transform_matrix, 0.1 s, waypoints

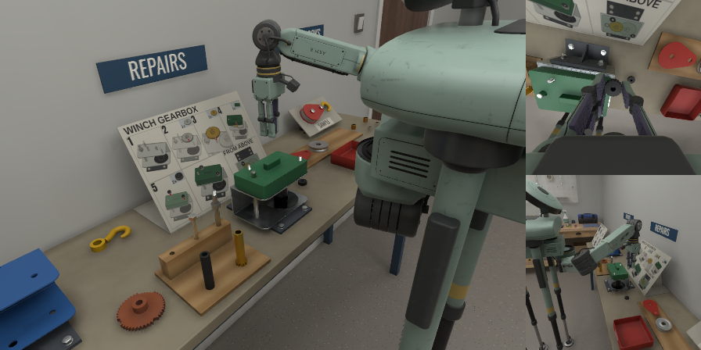R 637 -139 205, 1 -1 -100, 19 -98 1, 27. Base. Camera 29 531 536, 62 -63 -47, -74 -68 -5
matrix: 0.982 0.190 0.006 0.637 0.190 -0.982 -0.007 -0.139 0.005 0.008 -1.000 0.205; gripper: 0.027
base: 0.000 0.000 0.000

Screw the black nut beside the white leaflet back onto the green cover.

matrix: 0.920 0.392 -0.002 0.624 0.392 -0.920 -0.006 -0.087 -0.004 0.004 -1.000 0.206; gripper: 0.023
